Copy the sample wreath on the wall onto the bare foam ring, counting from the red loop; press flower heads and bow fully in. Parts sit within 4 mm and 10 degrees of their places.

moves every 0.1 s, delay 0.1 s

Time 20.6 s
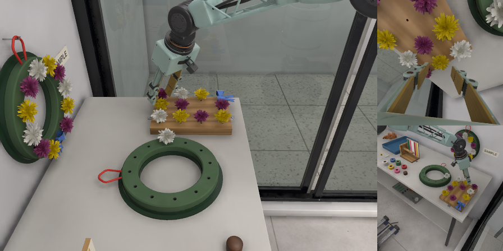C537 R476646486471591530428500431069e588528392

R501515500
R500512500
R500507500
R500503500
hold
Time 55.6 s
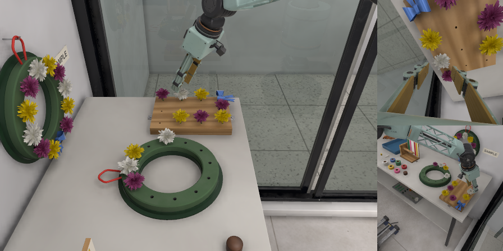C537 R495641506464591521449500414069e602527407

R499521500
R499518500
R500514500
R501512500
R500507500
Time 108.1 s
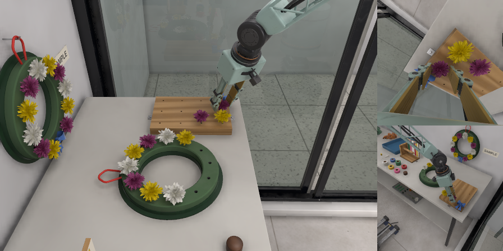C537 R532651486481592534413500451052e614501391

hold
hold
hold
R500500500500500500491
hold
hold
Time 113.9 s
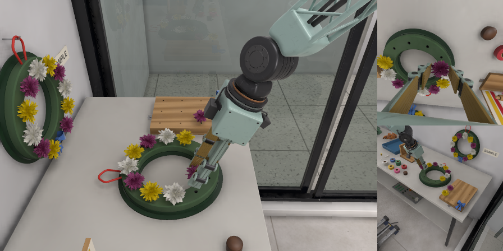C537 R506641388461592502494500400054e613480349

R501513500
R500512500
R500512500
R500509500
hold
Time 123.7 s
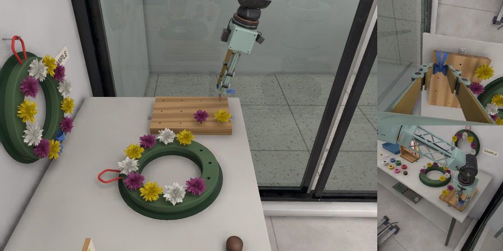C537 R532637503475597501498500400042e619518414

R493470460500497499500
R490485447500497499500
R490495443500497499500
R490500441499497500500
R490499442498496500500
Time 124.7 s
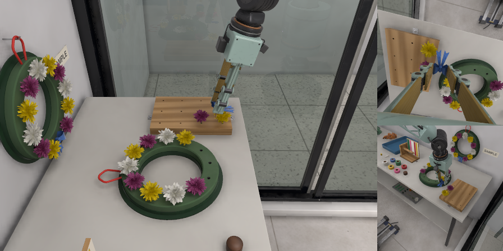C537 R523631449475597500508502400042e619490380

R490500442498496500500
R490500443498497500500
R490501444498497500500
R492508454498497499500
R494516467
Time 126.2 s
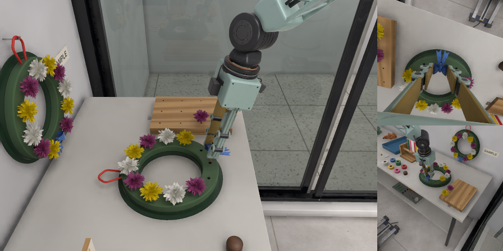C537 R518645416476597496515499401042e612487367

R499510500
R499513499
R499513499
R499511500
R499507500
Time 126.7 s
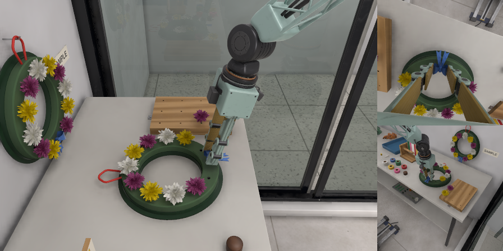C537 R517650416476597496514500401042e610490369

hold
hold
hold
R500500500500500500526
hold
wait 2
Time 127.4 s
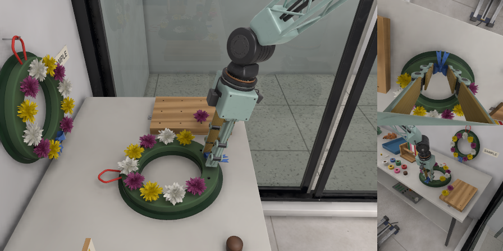C537 R517651416476597496514500401056e609490369

hold
hold
R499499500
R498492500
R495485499
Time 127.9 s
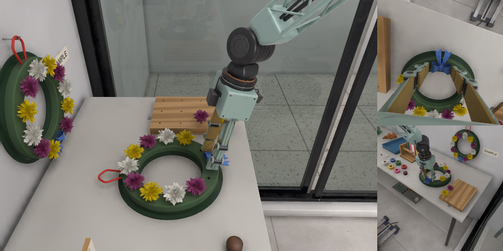C537 R517649416476597496514500401069e610490368

R493483499
R491487499
R493494500
hold
hold
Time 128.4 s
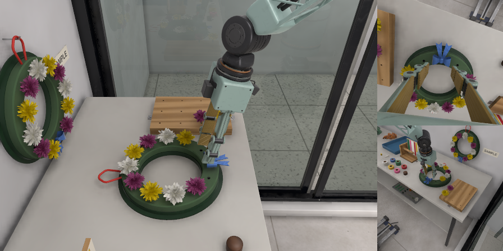C537 R514645416476597496514500401069e610489367

hold
R500499500500500501460
R500500500500500500460
R501500500500500500460
R500501500500500500460
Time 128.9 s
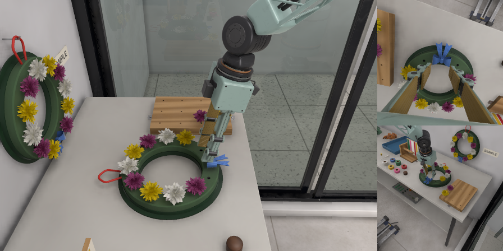C537 R514645415476597496514500401041e610489367

R500500500500500500473
hold
R500500500
hold
R500501500
R500506500
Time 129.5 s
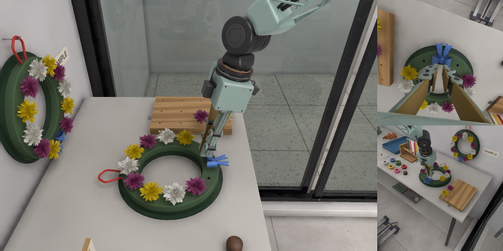C537 R514645415476597496515500401015e610489367

R500512500
R500514500
R500511500
R501509500
R501512499
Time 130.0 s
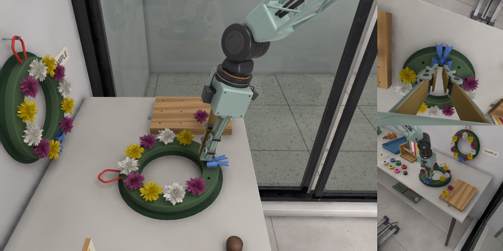C537 R514649416476597497514500401014e608490368

R501513499
hold
hold
R501499498
R501484499
R500469502
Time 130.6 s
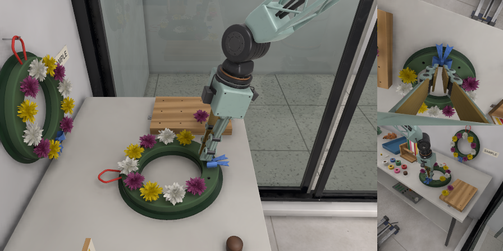C537 R514647415476597497515500401015e609489367

R500462507500501501540
R500474516500506502540
R499487525500512503540
R499498534500516504540
R499501539501518504527
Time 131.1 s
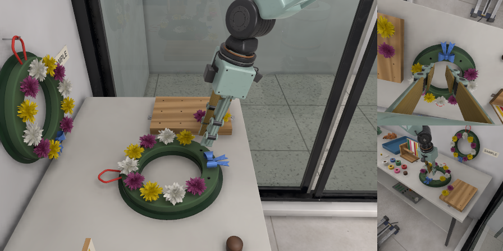C537 R514635423473596500503500400049e614486368

R500502543502519505500
R499501543502520505500
R499502543502520505500
R499502542502519505500
R499503538503519505500
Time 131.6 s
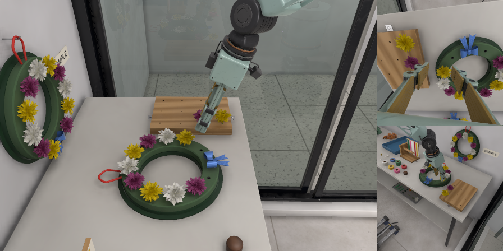C537 R513637447467594511467500406069e615490375

R499502535503518505500
R500503531502513504500
R500506530502508502500
R500509529
R499509526
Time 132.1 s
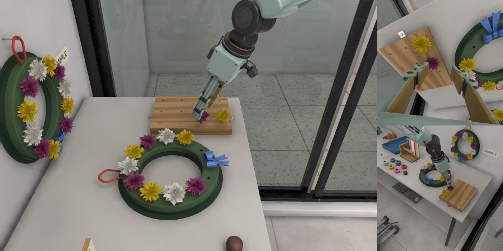C537 R513639463466592520449499414069e614494382

R500506517
hold
hold
hold
R500508500
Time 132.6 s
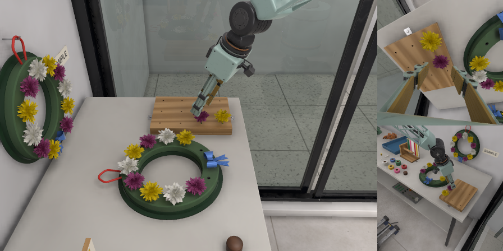C537 R513641467466592520449500414069e613496384

R499515500
R499520500
R499518500
R500515500
R500514500
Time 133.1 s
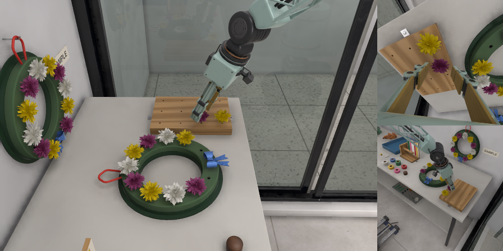C537 R512648467466592521449500414069e611500387

R500507500
hold
hold
R501500500500500500484
hold
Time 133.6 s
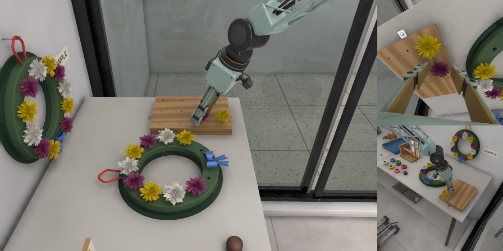C537 R512651467466592521449500414069e610501387

hold
hold
hold
hold
hold
hold
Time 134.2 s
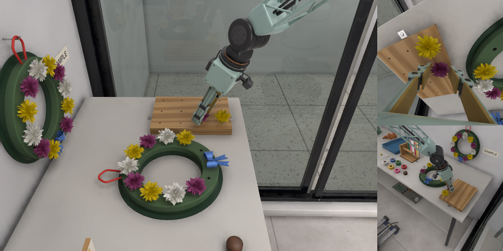C537 R512651467466592521449500414053e610501387

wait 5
R500489500
R500477500
R500464498
R500461494
R498462481500501500500
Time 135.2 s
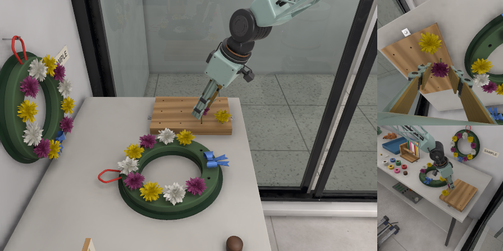C537 R512641467465591521449500414053e614495383

R498467465
R497482452500502499500
R499494446
R498501444499502499500
R498502446499502500500
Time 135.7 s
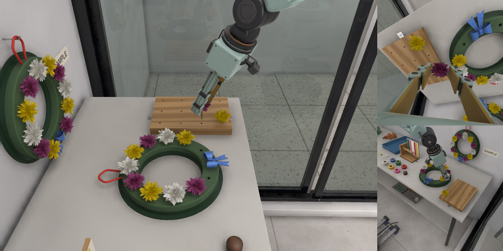C537 R512630446466591522447501415053e617484367

R498509456
R499518469
R499524484
R500524494498500499500
R500515499
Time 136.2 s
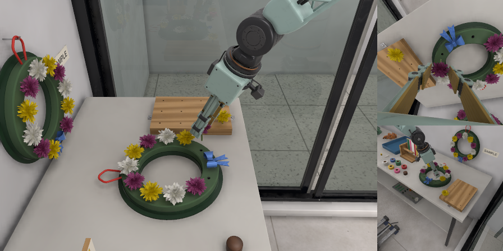C537 R511638429466591523445500417053e614483361

R500506500
hold
R500500501500500500500
hold
hold
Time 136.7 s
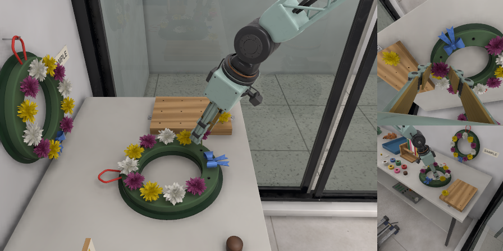C537 R511640429467592522445500417053e613484362

R499506500
R499512500
R499516500
R500514500
R500513499
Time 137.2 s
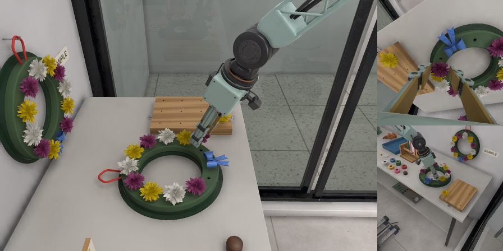C537 R511644429467592522445500417054e611486363

R501512500
R501508500
hold
hold
hold
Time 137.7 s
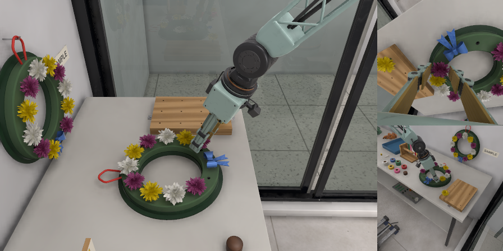C537 R511648429466592522445500417054e610488364

R500500500500500500515
hold
hold
hold
R499498500
R499491501
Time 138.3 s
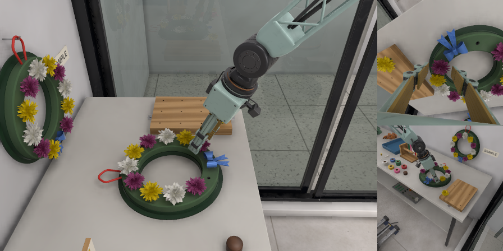C537 R511648429466592522445500417069e610488364

R498483501
R496480503
R494484504
R495492503
R498497501
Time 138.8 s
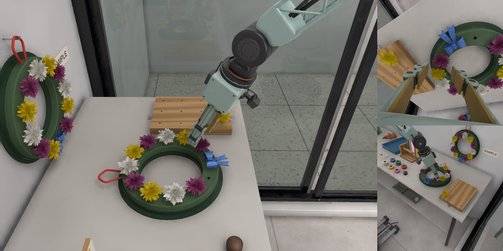C537 R509641431467592522445500417069e612486363

R500500500
R500500500500500500460
R500500500500500500460
R500500500500500500460
R500500500500500500460
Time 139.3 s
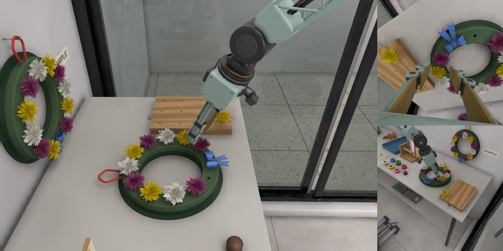C537 R509640431467592522445500417046e612486363

R500500500500500500471
hold
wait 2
R500501500
R500506500
R500512500
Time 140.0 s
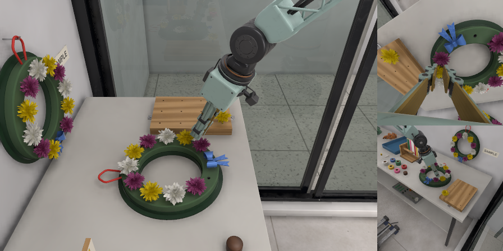C537 R509641431467592522445500417018e611486363

R500513500
R500510500
R500509500
R500512500
hold
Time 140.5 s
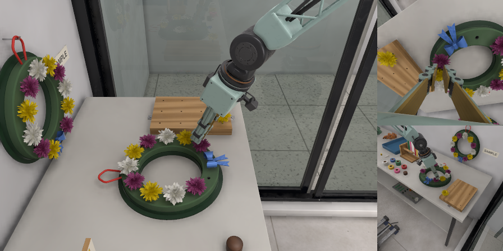C537 R509644431466591523445500417017e610487364

hold
R500499500
R500486501500500500540
R503476506500502500540
R507473512500505500540
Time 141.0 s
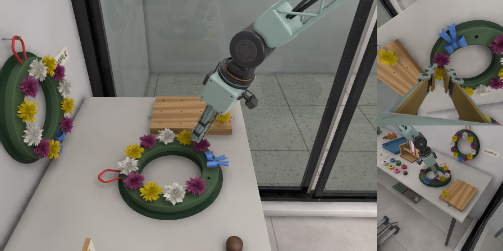C537 R510638432467591523443500418025e613485363

R514486523499510500540
R519496531499515500537
R523501539500518499500
R524502540500519499500
R524503539501520499500
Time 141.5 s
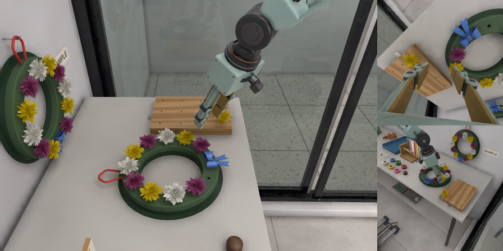C537 R520636449475592529423499437069e616485368

R523504537501519499500
R519505531501514499500
R518507529501509499500
R516508525
R513509522
